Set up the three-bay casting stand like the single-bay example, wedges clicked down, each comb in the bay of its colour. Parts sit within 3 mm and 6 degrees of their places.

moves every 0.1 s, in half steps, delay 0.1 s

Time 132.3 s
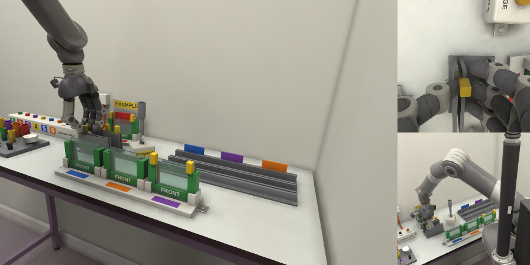C518 R403558437505599511538488592012t500482676i530516678m500518678r470516678e387425356

Rt500506498i500498499m500497499r500498499
R500496500t500505498
R500482500t500505498i500498499m500496499r500498499
R500464500
R500450500t500504499
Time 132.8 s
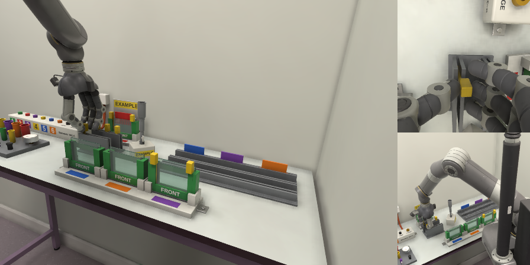C518 R403556437505599511538488592010t500484675i530514677m500518678r470514677e387424355

R502444499
R500440500
R501442493500504500500t500503499
R500448464500528500500t500502499m500496499
R496460428500556500500
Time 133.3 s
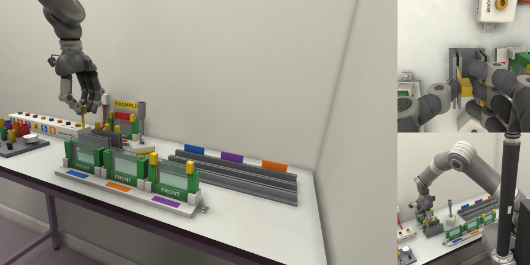C518 R404539434506599511546488588010t500484675i530514677m500518678r470514677e387415346

R492472401500574500500t500501500i500500501r500500501e453470423
R491482387499586498500
R495490386497590499500
R499494386498592501500t500501499i500501500m500497499
R508498394497592499500m500498499r500501500
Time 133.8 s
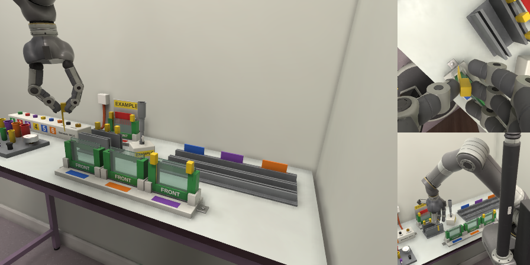C518 R402534404511599504595489528011t500483676i530514678m500517678r470514678e377407324

R518498405497592499500
R532496418499592498500t500501500e498486465
R547496431499592498500m500497499e533474481
R565496444497590499500t500503499i500499500r500499500e556470500
R577496458497590499500e560476512
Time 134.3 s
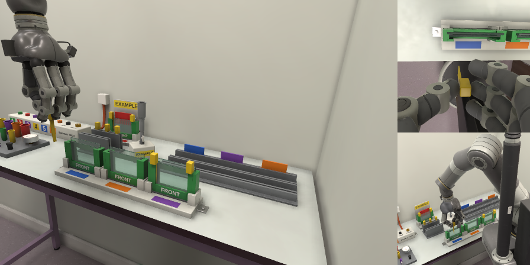C518 R413533383510599494583489445011t500483676i530515678m500517678r470515678e381401315

R589496472497590499500e538492525
R601496482498590501500t500501500e512510541
R610496491500590500500i500501500r500501500e503520559
R615498497499590498500m500498500e506528573
R616502499499588498500
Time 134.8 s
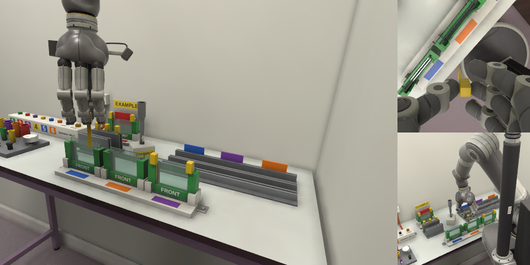C518 R437532378502599489519489403011t500483676i530514678m500517678r470514678e386401324

R610506499499580498500
R582512498499560498500t500501500
R551516498499536498500
R521510498502516499500
R504502500502504499500
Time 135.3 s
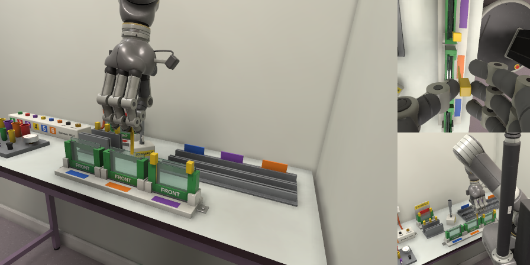C518 R460535377495599489462488408012t500482676i530515678m500517679r470515678e392411344

hold
R500500500
hold
R500506500504498503500
R501510502505496504500
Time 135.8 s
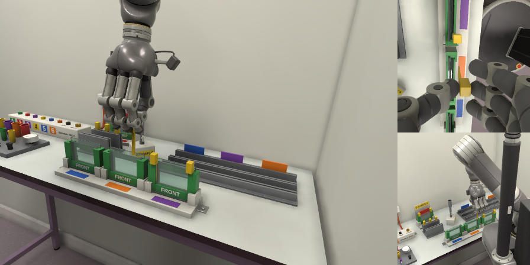C518 R460535377495599489463488408012t500482676i530515678m500517679r470515678e392411344

R503516501504496503500
R501520502
R501518506
R506510512
R509508509
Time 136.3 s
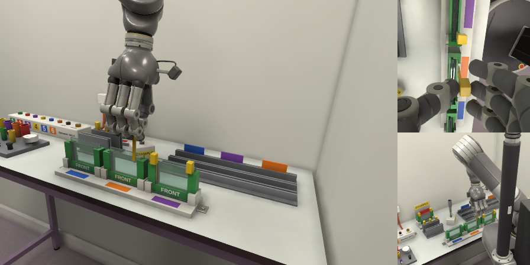C518 R460539379494599491465489407012t500482676i530515678m500517679r470515678e395412346

R509508500
R512512492
R513520491
R510532493
R503538496
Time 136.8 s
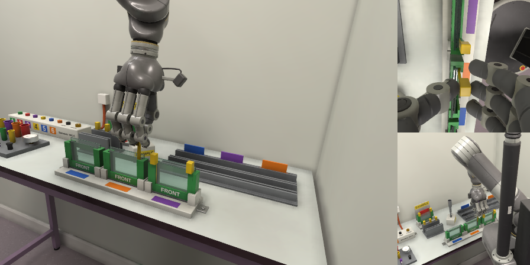C518 R463545378494599491465489407012t500482676i530515678m500517679r470515678e397415351

R499532498
R499524498
R500512500
hold
hold
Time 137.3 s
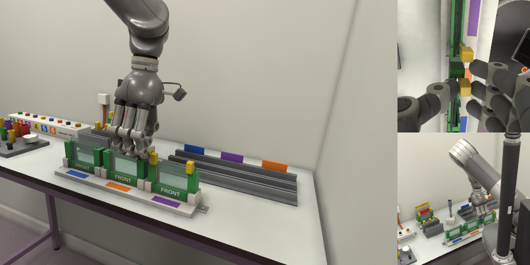C518 R463550378494599491465489407011t500483676i530515678m500517679r470515678e398418354

Rm500499499
Rt500501500m500499500
Rt500499500i500501500m500501500r500501500
Rt500497500i500502500m500502500r500503500
Rt500496500i500504500m500503500r500504500
Rt500495500i500505500m500505500r500505500
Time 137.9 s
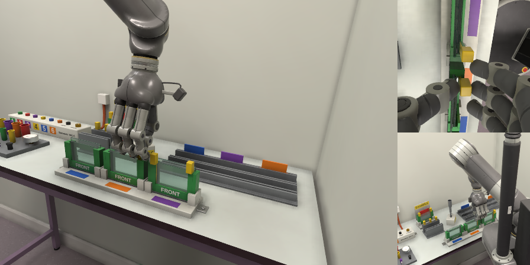C518 R463550378494599491465490407014t500482676i530517678m500519679r470517678e398418354

Rt500495500i500503500m500503500
Rt500496500r500502500
hold
Rt500499500i500501500m500499500
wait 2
R500480500m500499499
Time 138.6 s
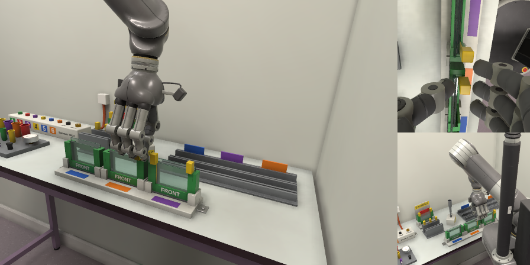C518 R463550378494599491465490407022t500476676i530521678m500522679r470521678e398418354

R500462496t500501499
R491464473497502499500t500501500
R483478455495504496500
R486500469
R494518489497500499500
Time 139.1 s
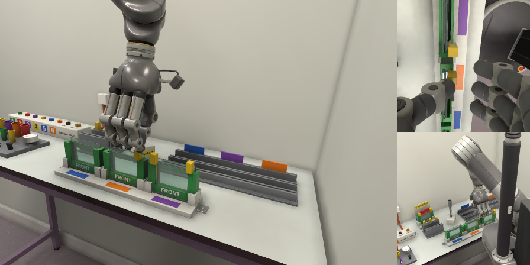C518 R461543372496599490463489408021t500477676i530521678m500521678r470521678e394413347

R502526499
R503524501
R500532496t500495501
R499538494t500494502
R497536490t500491504
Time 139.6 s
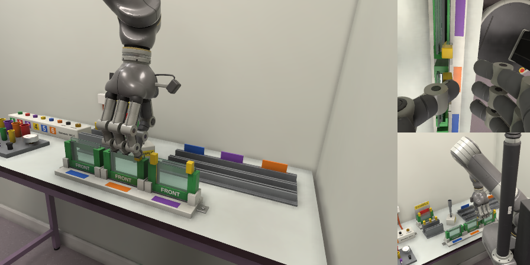C518 R461547372496600491463490408015t500483672i530521678m500521678r470521678e395414349

Rt500488507
Rt500487508
Rt500485509
R496528488t500484509
R496504488t500482509
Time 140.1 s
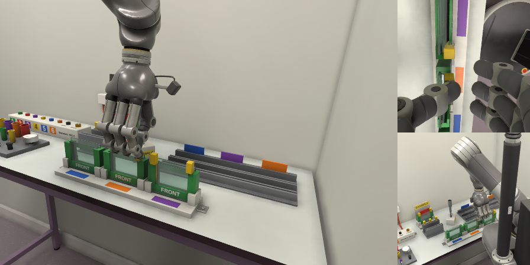C518 R461547373496600492463492407014t500484671i530521678m500521678r470521678e395414349

R492478493492496502500t500482509m500501500r500501500
R470468516494468501500t500485506
R445468537496436500500t500496501
R429482546497418499500t500506497
R424496548500412500500t500509496
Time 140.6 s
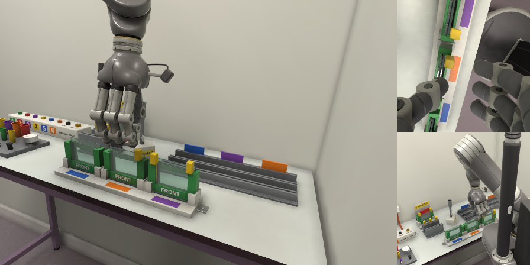C518 R455541375499599489487489402031t500467680i530521678m500522678r470521678e391410341

R425504550500412500500
R427506551498412501500
R433506553498412501500t500502499
R442506557501412502500
R454508560501414502500
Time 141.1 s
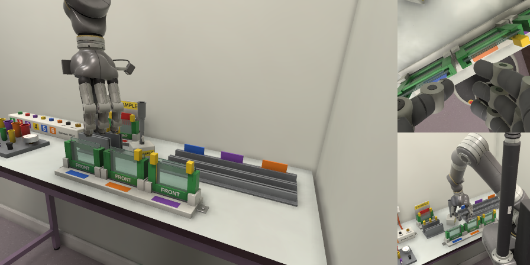C518 R435541390509599490566487426023t500475676i530521678m500522678r470521678e388407335

R463508564501414502500
R473508570501412502500
R484508574501412502500
R495508577501414502500
R502506582503412501500
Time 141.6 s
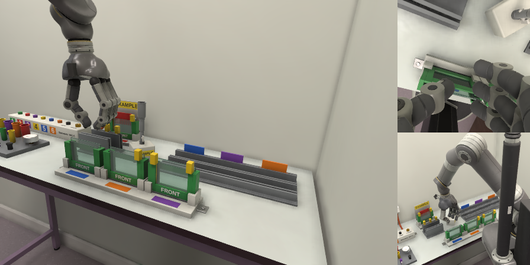C518 R425544411512599500599488510023t500476676i530521678m500522678r470521678e394409342

R510508585503412501500
R515510587501412502500
R515512587501414502500
R514516580503420501500
R512520559503442501500
